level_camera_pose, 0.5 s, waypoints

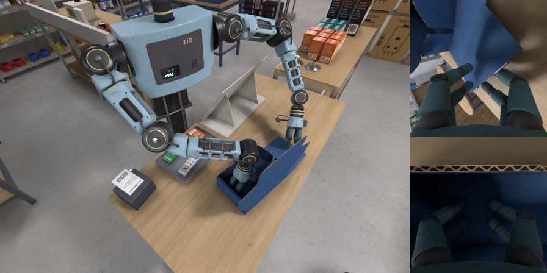R 115 750 399, 0 100 -1, 78 1 62, 41, tips 19 -32 130, 19 25 129, -19 26 129, -19 -30 130. L 368 728 580, -14 75 -65, 24 66 71, 25, tips 19 23 132, 19 -18 131, -19 -18 131, -19 13 130. Base. Camera 1566, -4 74 67, 100 6 0
R529688350500600499578501562041t500500500i500500500m500500500r500500500 L592682395486575435524566571025t500500500i500500500m500500500r500500500 B500500500

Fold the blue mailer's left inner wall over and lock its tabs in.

R528690350500600500578500562050t500499501i500508502m500506501r500498501 L586676392459581457553559561039t500507498i500493500m500493500r500514501
